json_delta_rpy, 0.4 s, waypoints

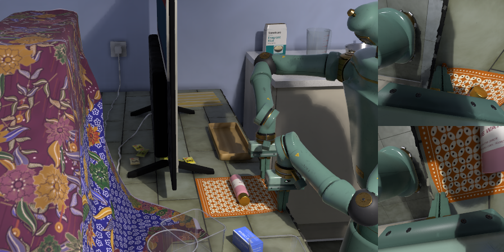R 453 -111 14, 1 11 -99, 100 1 1, 1. L 452 106 14, 1 -10 -99, 100 0 1, 1. Base. Camera 864 1388 776, -9 -93 -35, -100 10 0

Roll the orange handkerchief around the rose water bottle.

{"right": {"position": {"x": 8.3, "y": -0.9, "z": 13.0}, "rotation": {"roll": 0.0, "pitch": 0.4, "yaw": -0.1}, "grip": 0.00}, "left": {"position": {"x": 9.5, "y": -0.3, "z": 14.9}, "rotation": {"roll": 0.0, "pitch": 0.3, "yaw": -0.1}, "grip": 0.00}, "base": {"forward": 0.0, "left": 0.2, "turn_left": 0.0}}
